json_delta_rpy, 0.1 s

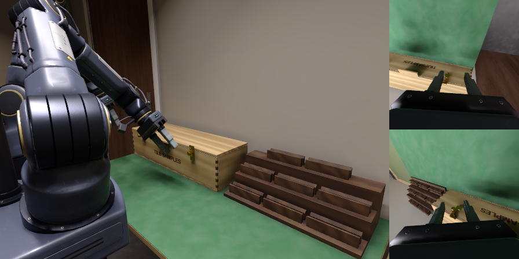R 413 4 152, 35 -54 -77, 0 82 -58, 45. L 382 348 192, 34 -16 -93, 0 99 -17, 50. Base. Camera -38 -610 412, 66 71 -25, 73 -68 -3

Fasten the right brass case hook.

{"right": {"position": {"x": -4.1, "y": -0.2, "z": 4.0}, "rotation": {"roll": 3.0, "pitch": -0.2, "yaw": 0.0}, "grip": 0.47}}
